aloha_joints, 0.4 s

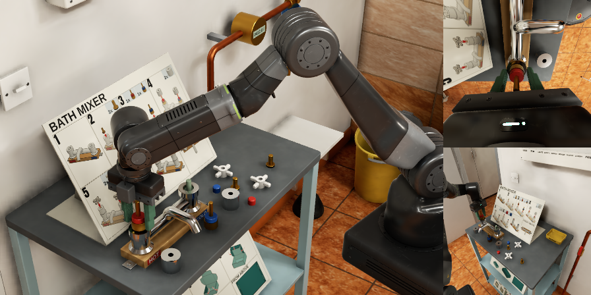R joints -59 50 62 0 68 -46, 431 497 101, 0 0 -100, -96 -26 0, 43. Torso joints 470. Base. Camera -501 1161 1046, 59 -58 -56, -70 -72 0
[-1.034, 0.874, 1.074, -0.001, 1.190, -0.804, 0.39, 0.470, 0.000, 0.000, 0.000]

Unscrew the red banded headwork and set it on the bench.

[-1.035, 0.875, 1.075, -0.002, 1.191, 0.087, 0.39, 0.470, 0.000, 0.000, 0.000]
